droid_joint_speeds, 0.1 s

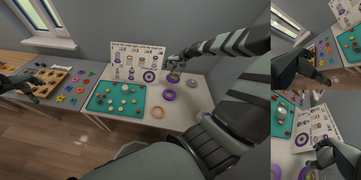R joints 162 33 -23 102 -11 -24 -51, 495 -405 200, 0 0 -100, 94 33 0, 43, tips 12 12 104, 20 67 105, 5 67 105, -9 34 55. L joints 161 54 47 117 69 -11 -32, 462 279 300, 0 -1 -100, -100 0 0, 81, tips 13 10 103, 18 -89 104, 3 -89 105, -11 -90 102. Torso joints 668. Base. Head -20 54. Camera 122 -25 611, 55 -20 -81, -34 -94 0

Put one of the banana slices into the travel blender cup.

[0.14, -0.36, 0.27, 0.90, 0.02, 0.60, 0.07, 0.47, 0.000, 0.000, 0.000, 0.000, 0.000, 0.000, 0.000, 0.000, 0.000, 0.000, 0.000, 0.000, 0.00, 0.00, 0.00, 0.00, 0.00, 0.00, 0.00, 0.00, 0.000, 0.000, 0.000, 0.000, 0.000, 0.000, 0.000, 0.000, 0.000, 0.000, 0.000, 0.000, 0.000, 0.000, 0.000, 0.00, 0.00, 0.00]
